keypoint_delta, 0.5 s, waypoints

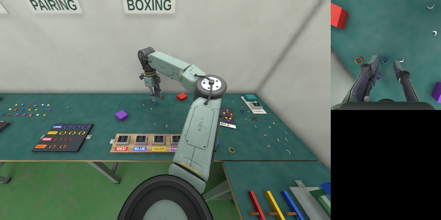R -62 439 561, 12 99 -7, -49 0 -87, 37. Base. Head 0 45. Camera 506, 0 71 71, 100 0 0

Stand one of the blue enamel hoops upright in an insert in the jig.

R500545501500499500500499500 B500500500
